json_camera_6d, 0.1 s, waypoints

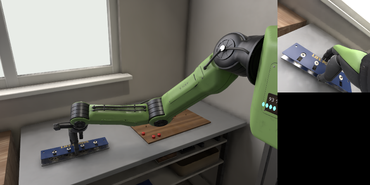R -268 227 856, -4 94 33, -41 -32 85, 55, tips 15 12 124, 23 81 126, 6 81 125, -10 38 61. Base. Camera 538, -1 -94 -34
{"arm": {"position": [-0.268, 0.227, 0.856], "rotation": [-0.910, 0.106, -0.401, -0.413, -0.320, 0.853], "gripper": 0.055, "thumb": [0.015, 0.012, 0.124], "index": [0.023, 0.081, 0.126], "middle": [0.006, 0.081, 0.125], "ring": [-0.010, 0.038, 0.061]}, "base": [0.000, 0.000, 0.000]}

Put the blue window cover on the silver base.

{"arm": {"position": [-0.270, 0.227, 0.857], "rotation": [-0.911, 0.115, -0.397, -0.412, -0.321, 0.853], "gripper": 0.041, "thumb": [0.016, 0.022, 0.123], "index": [0.023, 0.075, 0.125], "middle": [0.006, 0.076, 0.124], "ring": [-0.010, 0.039, 0.061]}, "base": [0.000, 0.000, 0.000]}
